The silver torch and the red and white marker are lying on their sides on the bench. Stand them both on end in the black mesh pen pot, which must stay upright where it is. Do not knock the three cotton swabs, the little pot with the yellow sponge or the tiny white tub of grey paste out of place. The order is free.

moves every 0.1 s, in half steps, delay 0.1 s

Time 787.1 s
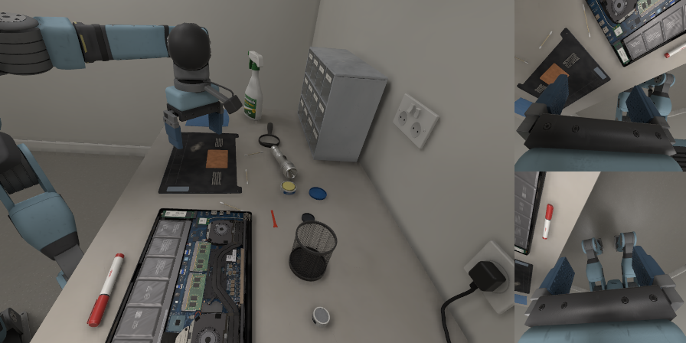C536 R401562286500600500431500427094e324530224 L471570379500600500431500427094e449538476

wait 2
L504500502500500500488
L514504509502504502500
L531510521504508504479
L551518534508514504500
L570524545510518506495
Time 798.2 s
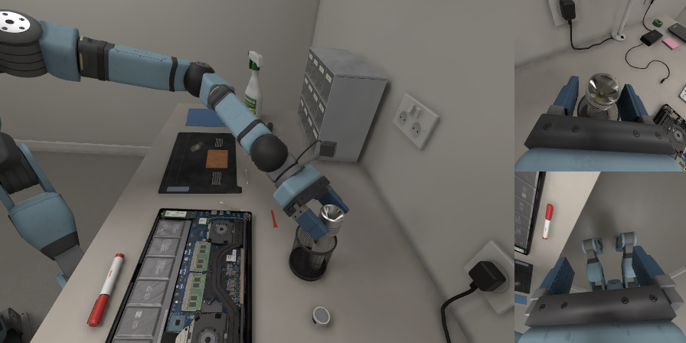C536 R401562286500600500431500427094e324530224 L542585335567539437431500427064e460560450

hold
L496498502
L490492508
L483486517
L473478525
L465470531502502502500
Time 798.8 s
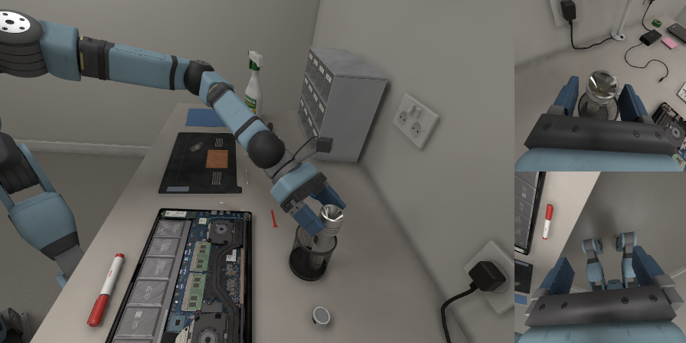C536 R401562286500600500431500427094e324530224 L540584337567539437431500427064e459559453

L461458536506506504500
L457448534512508506491
L449454526518512507500
L437466515520516511483
L422492499523518513500
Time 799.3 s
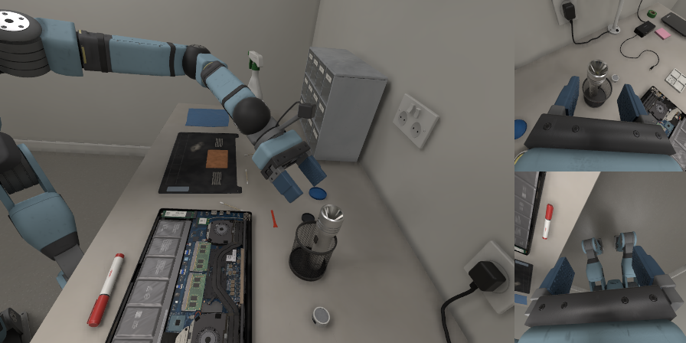C536 R401562286500600500431500427094e324530224 L528572345561547437427503432055e455550464

L411516487527518513492
L405530480527518513500
L401536478527520515496
L399538478527520515500e509498484
L399536478527518513500e513496475
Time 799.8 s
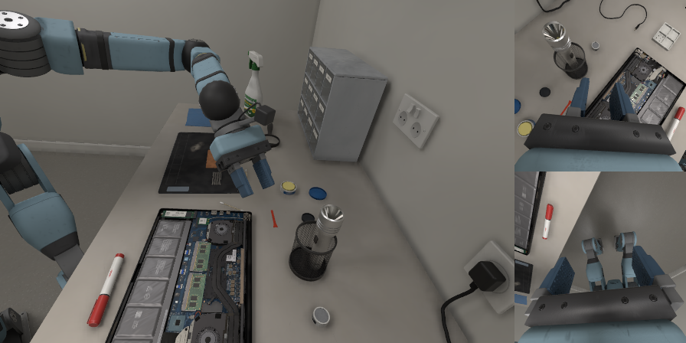C536 R401562286500600500431500427094e324530224 L503576343544569442416508447036e455548466

L399536478527518513500e515504469
L399536478527520515500
L401538480527520515500
L401536480527518513500
L399534480527518513500
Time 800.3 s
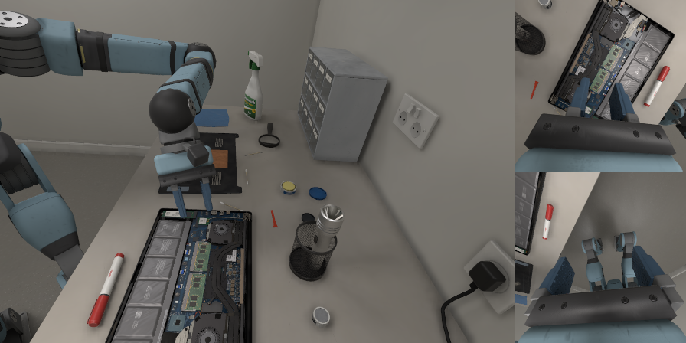C536 R401562286500600500431500427094e324530224 L475586337524586455407508465036e458549458

L401534482527518513500
L405538482525518513500
L409542482523516513500
L421550485518514509500e512518443
L435554489514510507500
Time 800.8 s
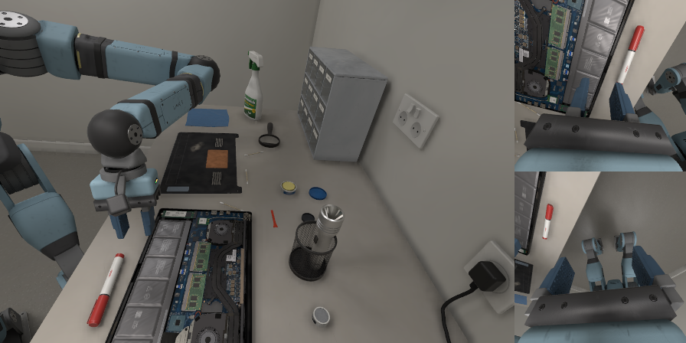C536 R401562286500600500431500427094e324530224 L448596332508596475402503482036e463555442

L454546492510506506500
L470536493506504504500
L486520497
L494508498
hold
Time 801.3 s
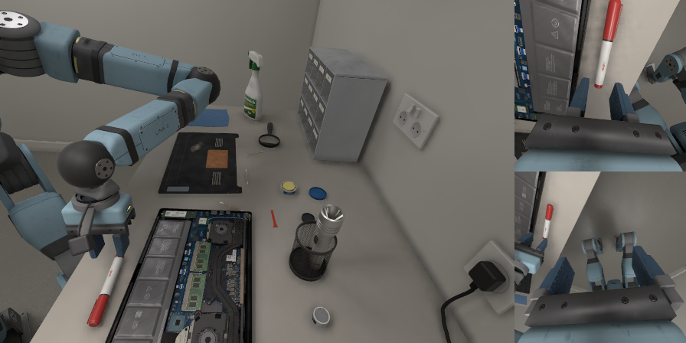C536 R401562286500600500431500427094e324530224 L437607330502598483401500488035e464559434

hold
hold
L500504500
L500510500
L498528500
L498542500
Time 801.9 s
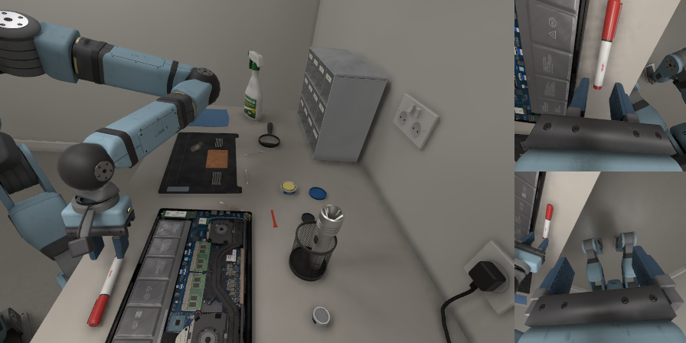C536 R401562286500600500431500427094e324530224 L437609330502598483401500488035e464560434

L500546500
L500540500
L498524500
L498510500
hold
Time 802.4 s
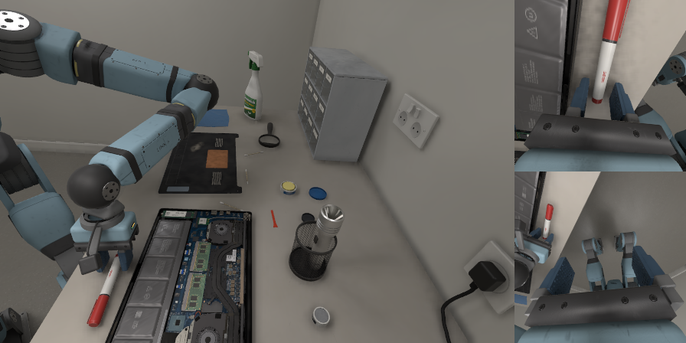C536 R401562286500600500431500427094e324530224 L436619330502598483401500488035e463564433

hold
L500500500500500500465
hold
hold
hold
hold
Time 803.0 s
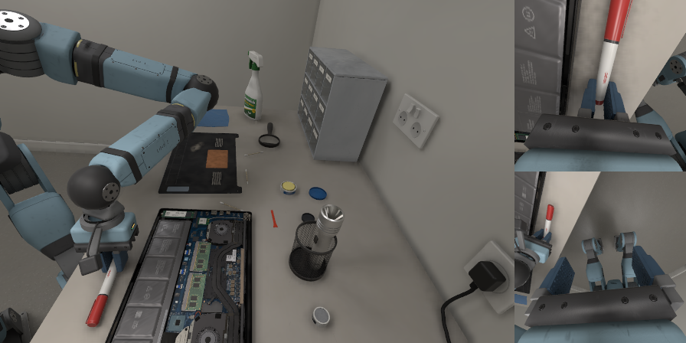C536 R401562286500600500431500427094e324530224 L436619330502598483401500488016e463565433

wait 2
L500496500
L500490500
L500472500
L502452500500502500500
L506440502504504498500
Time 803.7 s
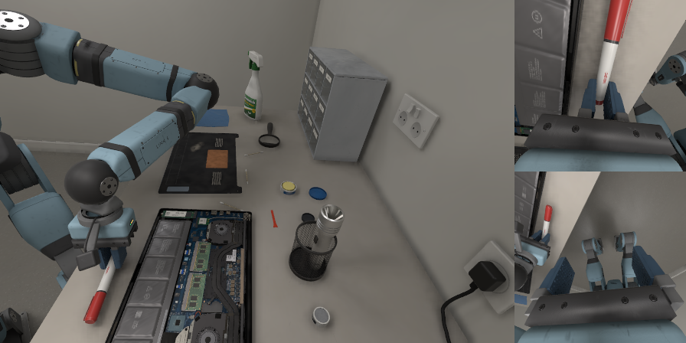C536 R401562286500600500431500427094e324530224 L436615330502598483401500489016e463564433

L514434503506508494500e510462496
L530440505512514488500e510464490
L542446508515518483500e508468488
L548452510517522479500e508466488
L552452510519524477500
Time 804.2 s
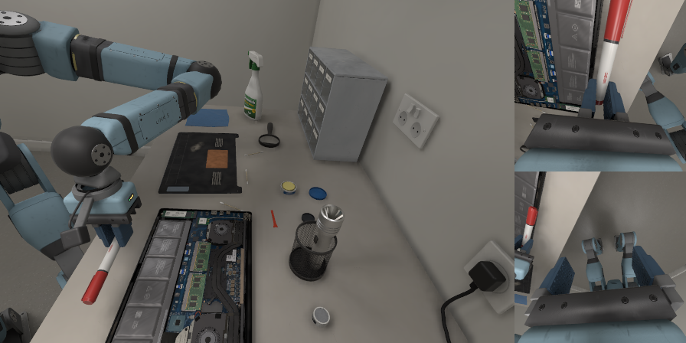C536 R401562286500600500431500427094e324529224 L444598331511599491401511501016e465555432

L552452510521522477500
L550452508519522479500
L550452508519524479500
L552452510519524477500
L552450508519522477500
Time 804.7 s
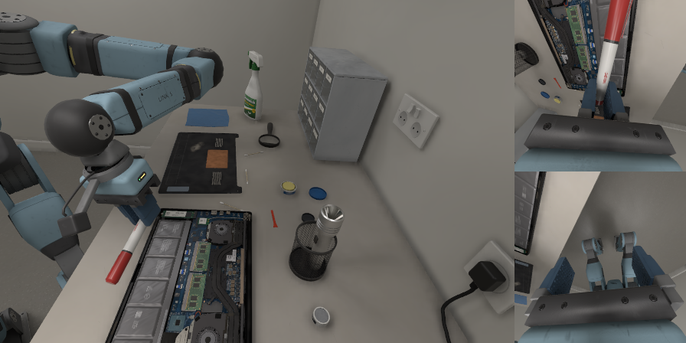C536 R401562286500600500431500427094e324530224 L458585334531595505408529527016e467546429

L552450508519522477500
L552450508519524479500
L552452508519524479500
L552458508519524477500
Re500502500 L552462508517524477500e498470508
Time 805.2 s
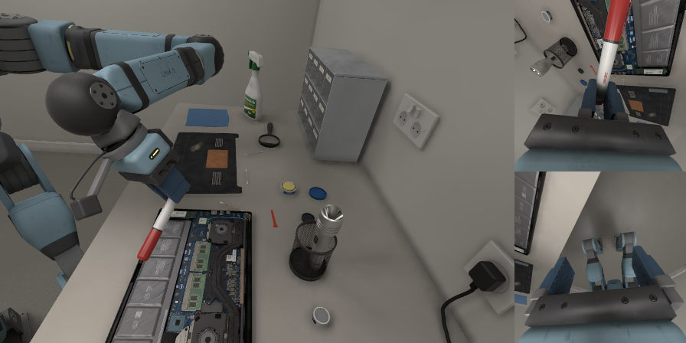C536 R401562286500600500431500427094e324530224 L473571336552585512425539553016e468538429

L550470508517522477500
L550474506519522477500
L552478506519524479500
L552478506519524479500
L550478508519524477500
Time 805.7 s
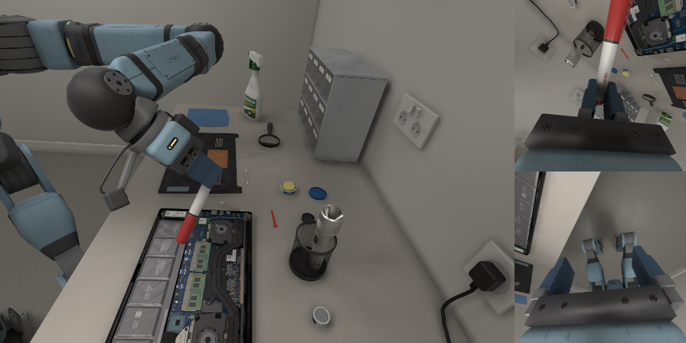C536 R401562286500600500431500427094e324530224 L488564338571569512448540575016e467532431

L550476506517524477500
L550476504517524479500
L550476506519522479500
L550476506519522477500
L550478504519524477500
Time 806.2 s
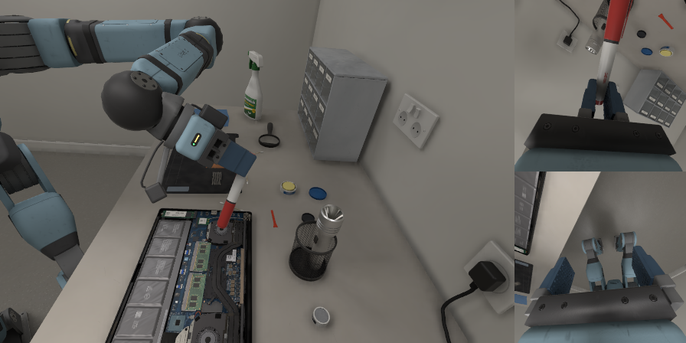C536 R401562286500600500431500427094e324530224 L502557340586551506474533591016e466529436

L550478504517524479500e493488524
L550478504517524479500
L548476504519524477500
L548478504519524477500
L550482500519524479500
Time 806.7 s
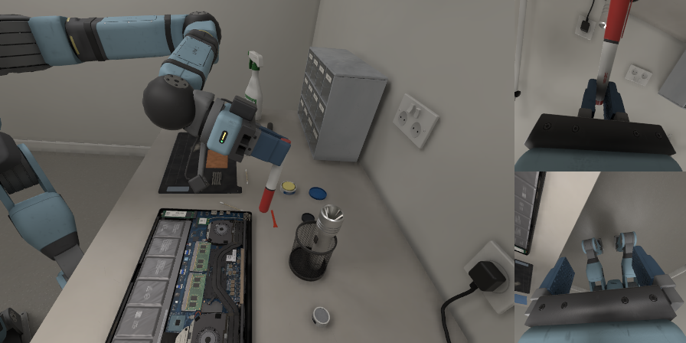C536 R401562286500600500431500427094e324530224 L517550341595530491505516599016e464527444

L550484498517522479500
L546490492515520481500
L540494490513518485500
L524498493508510490500
L510500498504504496500
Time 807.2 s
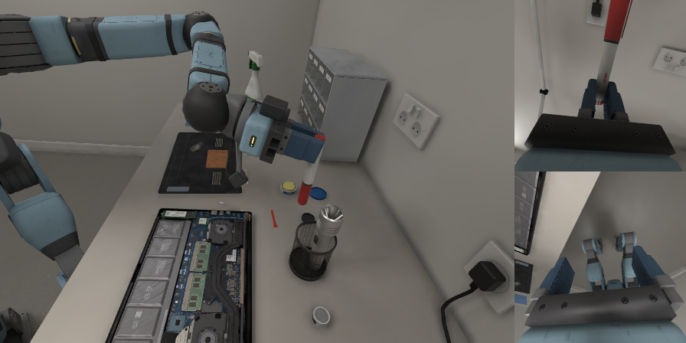C536 R401562286500600500431500427094e324530224 L528548339596518478522501597016e463528446

hold
hold
hold
L500504500
L502512498
L508536498
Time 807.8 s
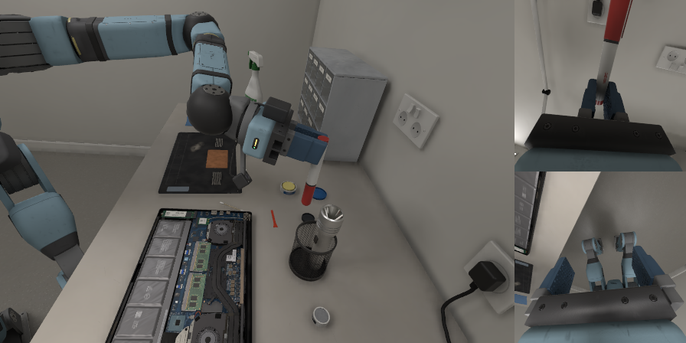C536 R401562286500600500431500427094e324530224 L529548339596518478523500597016e463528446

L514558497e504510492
L514572497
L508576498
L504576500
L502574500
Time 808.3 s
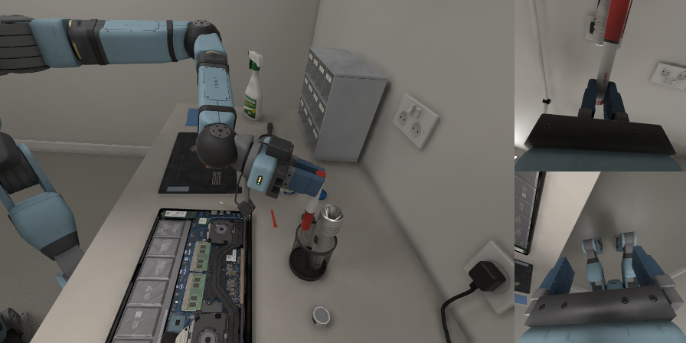C536 R401562286500600500431500427094e324530224 L532566338596518478523500597016e464532443

L498574500
L498572500e505520482
L500566500
L500556500
L498542500
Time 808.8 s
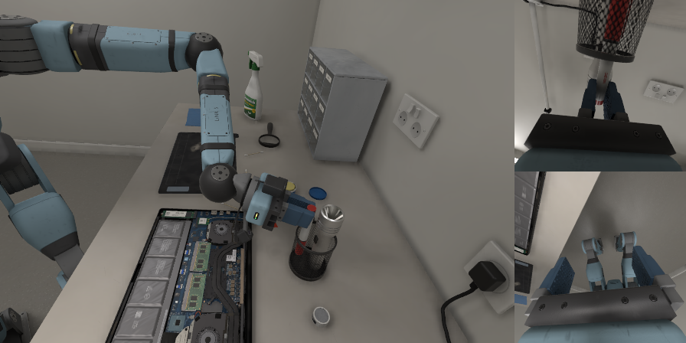C536 R401562286500600500431500427094e324530224 L532585338596518478523500597016e466539439

L498526500
L500514500
L500504500500500500522
L500502500
hold
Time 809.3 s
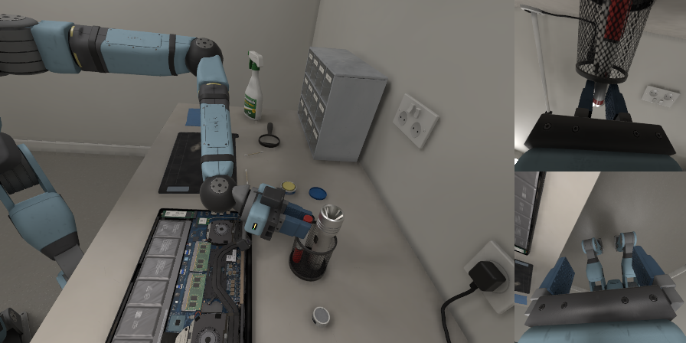C536 R401562286500600500431500427094e324530224 L531591338596517478523500597032e466542438

hold
hold
hold
hold
L498498502
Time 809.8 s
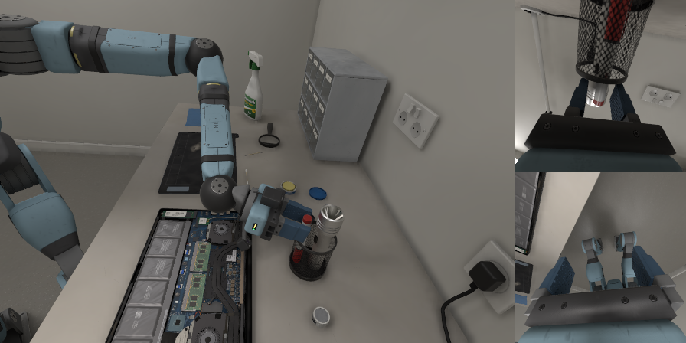C536 R401562286500600500431500427094e324530224 L532591338596518478523500597038e466542438

L492496502
L478488505
L464478507500500500516
L454470512
L448462512500500498540
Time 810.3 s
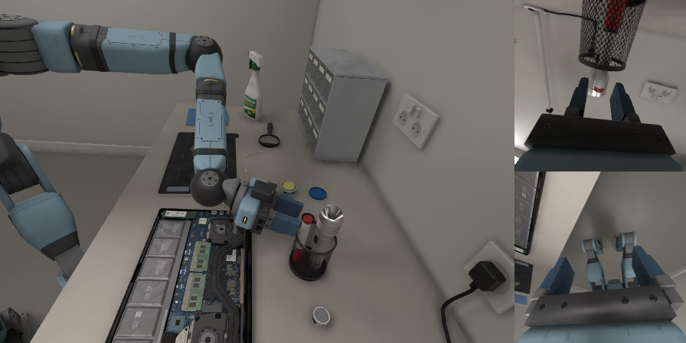C536 R401562286500600500431500427094e324530224 L525587340596518477523500597043e465541440

L444448512500500498530e491480532
L443438514500500500520e491476532
L444434512e489480528
L452442512e491486524
Re500498500 L470462507e495488516
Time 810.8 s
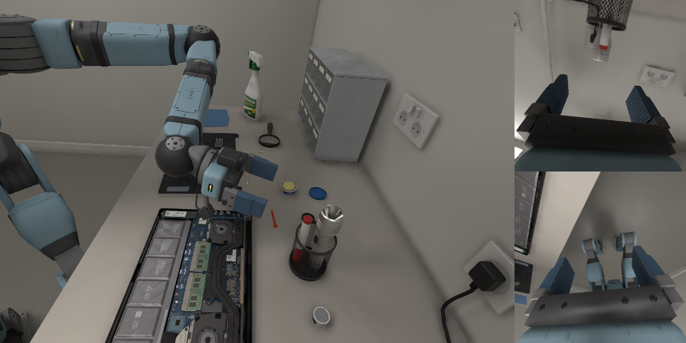C536 R401562286500600500431500427094e324529224 L509570344596517477523500597094e462536451

L488484502
L498496500
hold
hold
hold
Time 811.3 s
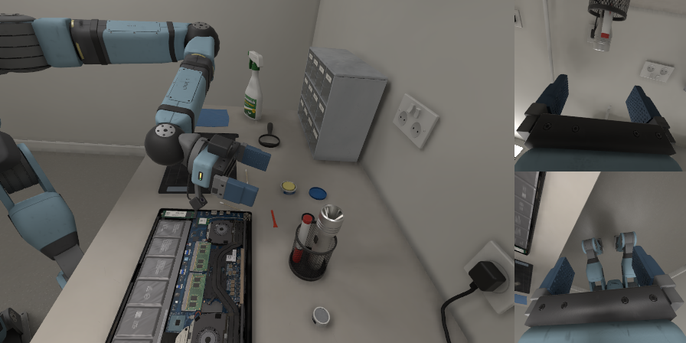C536 R401562286500600500431500427094e324530224 L507568344596517477523500597094e462535451

hold
hold
hold
hold
hold
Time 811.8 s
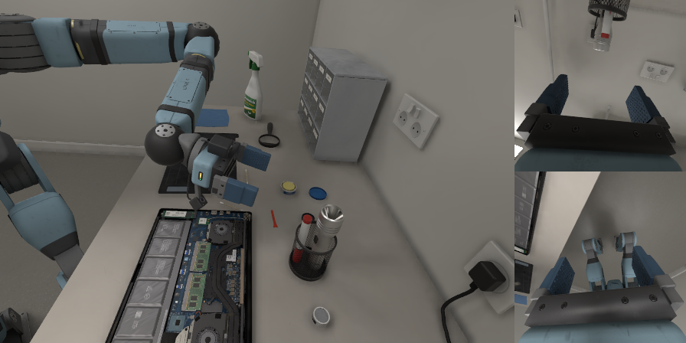C536 R401562286500600500431500427094e324530224 L507568344596517477523500597094e462535451

done
